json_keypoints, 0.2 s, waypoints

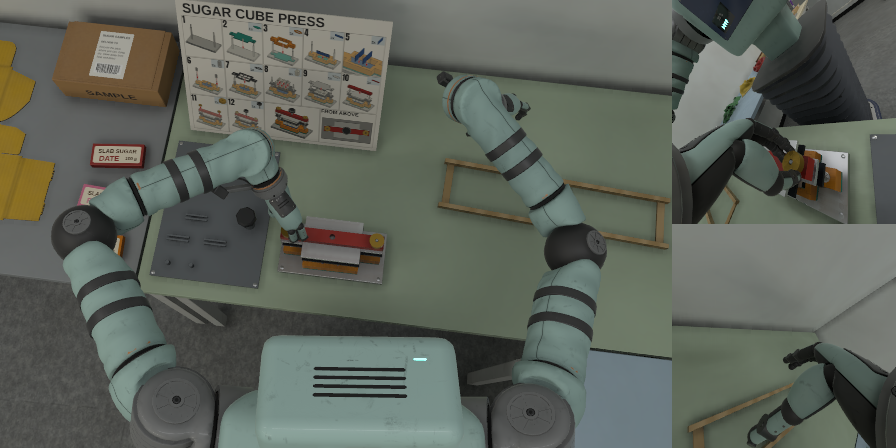R 616 -256 198, 0 0 -100, 44 -90 0, 81, tips 12 -11 103, 20 89 104, 6 90 105. L 407 125 137, 0 0 -100, 72 70 0, 18, tips 11 -24 104, 21 -55 105, 6 -54 105. Base. Camera 83 21 1234, 29 1 -96, 4 -100 0
{"right": {"points": [615.5, -255.8, 318.5, 593.4, -210.7, 198.4, 637.7, -301.1, 198.5], "thumb": [12.5, -10.6, 103.1], "index": [19.8, 89.4, 104.2], "middle": [5.5, 89.5, 105.2]}, "left": {"points": [406.9, 124.9, 257.3, 420.8, 138.3, 137.4, 393.5, 111.7, 137.3], "thumb": [11.4, -24.0, 103.7], "index": [21.0, -55.3, 105.2], "middle": [6.2, -54.2, 104.8]}, "base": [0.0, 0.0, 0.000]}

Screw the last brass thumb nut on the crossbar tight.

{"right": {"points": [615.3, -255.0, 318.8, 593.0, -210.1, 198.7, 637.4, -300.4, 198.9], "thumb": [12.6, -9.9, 103.6], "index": [19.8, 89.4, 104.4], "middle": [5.4, 89.5, 105.1]}, "left": {"points": [406.6, 125.2, 257.3, 416.3, 132.5, 137.3, 397.4, 119.1, 137.2], "thumb": [17.0, -47.0, 95.2], "index": [18.1, -42.3, 100.7], "middle": [4.5, -42.6, 99.8]}, "base": [0.3, -0.2, -0.001]}
